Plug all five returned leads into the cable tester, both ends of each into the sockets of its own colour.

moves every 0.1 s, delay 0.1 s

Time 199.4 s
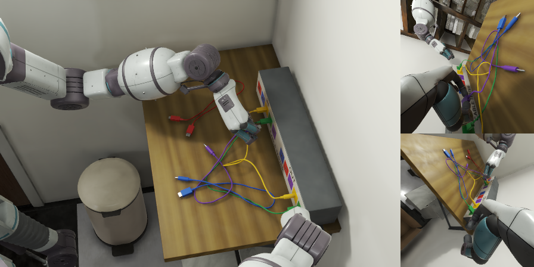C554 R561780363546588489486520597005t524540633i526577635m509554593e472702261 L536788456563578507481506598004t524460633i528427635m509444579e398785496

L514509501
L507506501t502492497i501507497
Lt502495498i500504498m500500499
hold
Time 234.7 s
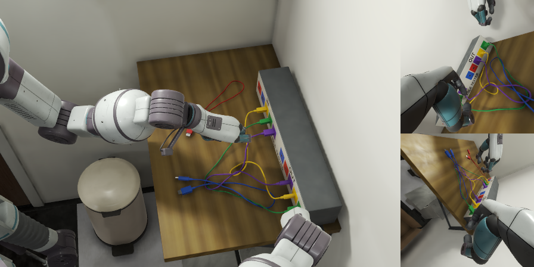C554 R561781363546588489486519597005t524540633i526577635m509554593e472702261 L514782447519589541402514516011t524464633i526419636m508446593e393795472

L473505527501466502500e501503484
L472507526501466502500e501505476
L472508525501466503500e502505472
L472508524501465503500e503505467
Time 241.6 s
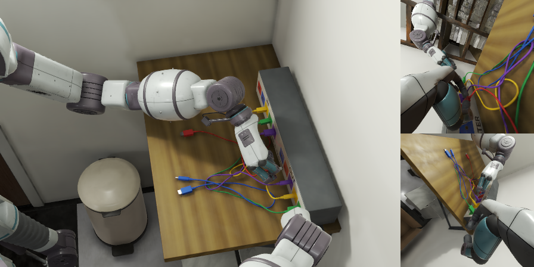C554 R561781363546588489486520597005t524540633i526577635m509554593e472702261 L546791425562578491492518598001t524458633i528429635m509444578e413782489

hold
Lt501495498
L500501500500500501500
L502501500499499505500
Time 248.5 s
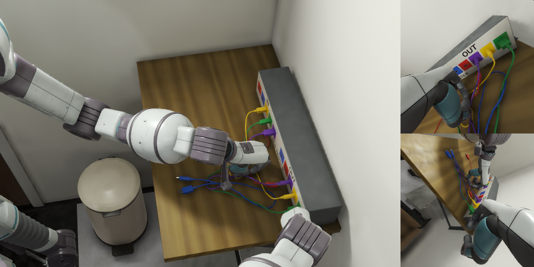C554 R561781363546588489486519597005t524540633i526577635m509554593e472702261 L530804432499599515407505462000t524452633i528433636m509446592e414788471

Lt500495500i501505498
Lt500498499i500503499
Lt501495497i501506496m500500498
Lt501492495i501508495m500501496
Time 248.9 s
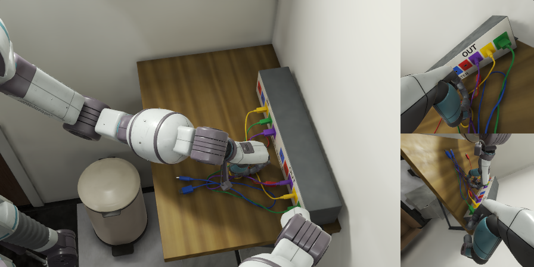C554 R561781363546588489486519597005t524540633i526577635m509554593e472702261 L530804432499599515407505462000t524452635i527434637m509446592e414788471

Li502509495
Lm500500496
Lm500500496
Lm500500496
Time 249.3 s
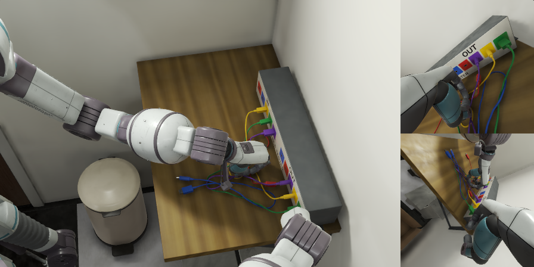C554 R561781363546588489486520597005t524540633i526577635m509554593e472702261 L530804432499599515407505462000t524452634i528435636m509446588e414788471

Lm500500496
L500497501m500500496
L499492503501499501500m500500496
L497485507503498501500m500499497
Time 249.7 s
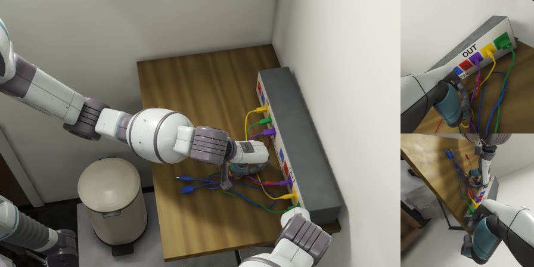C554 R561781363546588489486519597005t524540633i526577635m509554593e472702261 L530803432499599515407505462000t524452634i528435636m509446582e414788471

L495481510504497502500m500499498
L494481511503496503500m500499498
L495484510502497502500m500498498
L497489506502498501500
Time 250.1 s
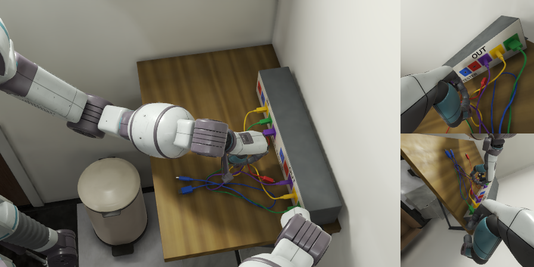C554 R561781363546588489486519597005t524540633i526577635m509554593e472702261 L528796436496598519409504458000t524452634i528435636m509445579e417787472

L499495503
hold
hold
hold
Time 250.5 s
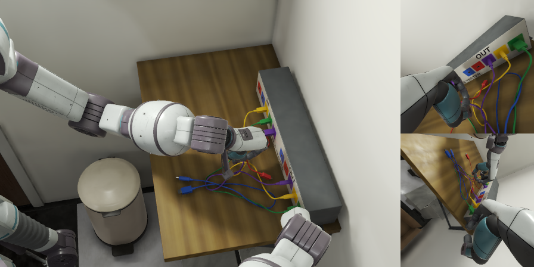C554 R561781363546588489486519597005t524540633i526577635m509554593e472702261 L528794437495598521410504458000t524452634i528435636m509444578e418786472

L495494502500499501500
L488486504501497501500
L481479505501495500500e499499505
L475478506501493500500e497500506
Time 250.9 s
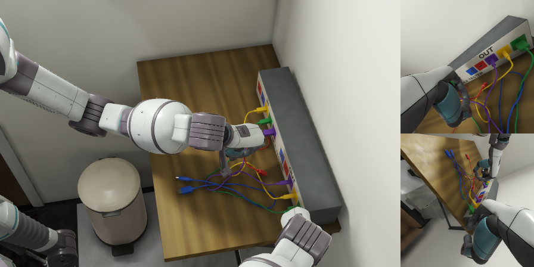C554 R561781363546588489486519597005t524540633i526577635m509554593e472702261 L524790439494598521411504455000t524452634i528435636m509444578e418786472

L469480508501493500500
L464484509501493501500e487507499
L461490509501492501500e474519475
L460497509501492501500e463526455
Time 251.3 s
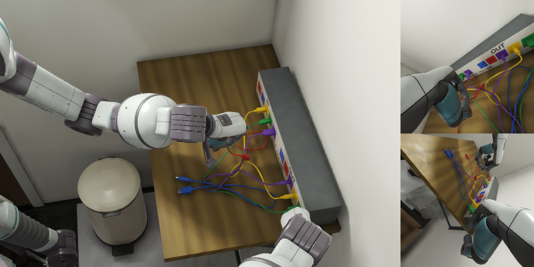C554 R561781363546588489486520597005t524540633i526577635m509554593e472702261 L509782443493597521416506445000t524452634i528435636m509444578e411790471

L459505509502492501500e459524457
L460511510502492501500e460517473
L463519511502492502500e461513489
L468525512502492501500e462509499
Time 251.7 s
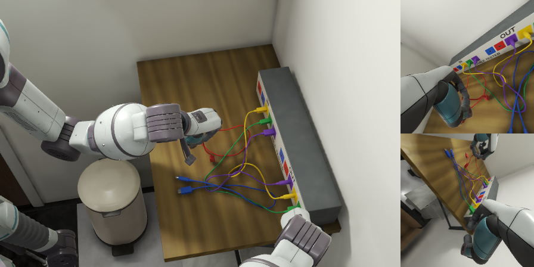C554 R561781363546588489486519597005t524540633i526577635m509554593e472702261 L495784446490597521422506438000t524452634i528435636m509444578e398797460

L470529512502492501500
L471528511502492501500
L473526510502493501500
L476523508501493501500
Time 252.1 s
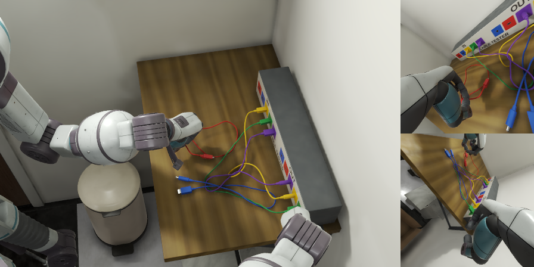C554 R561780363546588489486519597005t524540633i526577635m509554593e472702261 L481797452486597522430507429000t524452634i528435636m509444578e378800460

L481518507501495501500
L486513505501496501500
L493507503
hold
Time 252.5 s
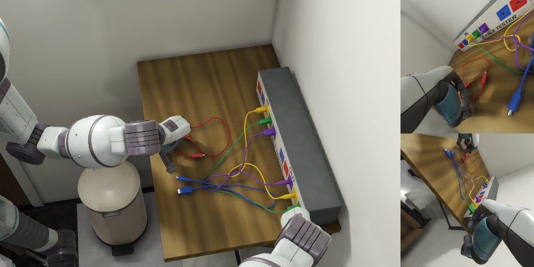C554 R561780363546588489486519597005t524540633i526577635m509554593e472702261 L475802454484596522434507425000t524452634i528435636m509444578e371801460

L500500500500500500500
hold
hold
hold
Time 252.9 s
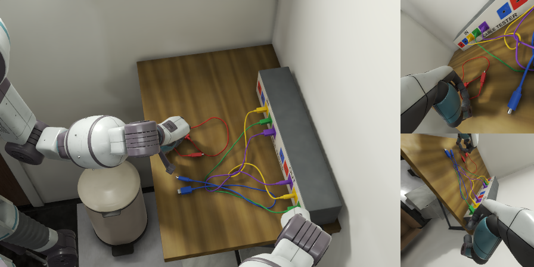C554 R561781363546588489486519597005t524540633i526577635m509554593e472702261 L475803454484596522434507425000t524452634i528435636m509444578e370801460

L499499498503502496500
L497498495506503491500e483498512
L495498492510504486500e471498511
L494498491512505483500e460499500
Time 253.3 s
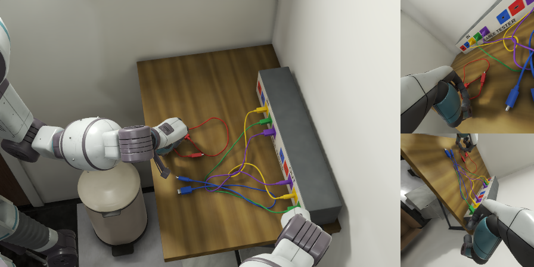C554 R561781363546588489486519597005t524540633i526577635m509554593e472702261 L474802454493596528433517427000t524452634i528435636m509444578e367801463

L494498489514506480500e456497503
L494498488514507480500
L495498490512506483500
L496499494508505487500
